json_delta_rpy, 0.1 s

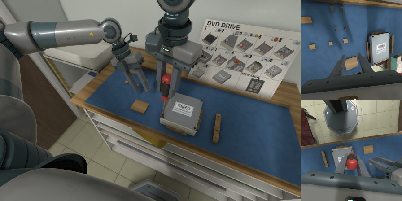R 418 102 204, 1 0 -100, 30 95 1, 33. L 506 239 79, -1 -40 -92, -2 -92 40, 50. Camera 125 33 509, 59 25 -77, 39 -92 0

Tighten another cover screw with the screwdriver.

{"right": {"position": {"x": 0.2, "y": 0.5, "z": -0.3}, "rotation": {"roll": 0.0, "pitch": 0.1, "yaw": 12.1}, "grip": 0.18}}
